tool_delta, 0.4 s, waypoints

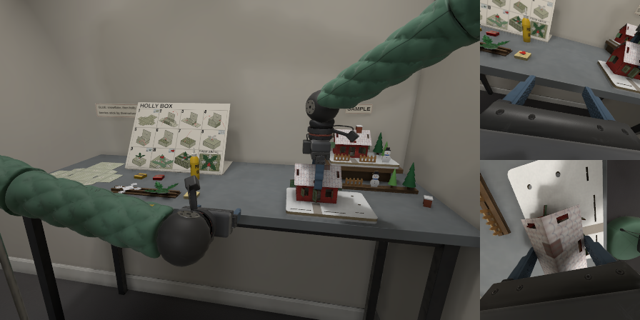R 225 259 704, 1 100 0, -19 0 -98, 89. L -55 297 572, 18 26 95, 98 0 -19, 92. Base. Camera 334, 0 28 96, 100 0 0

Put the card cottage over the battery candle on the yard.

R500500503500499500499 L500500500500500500500
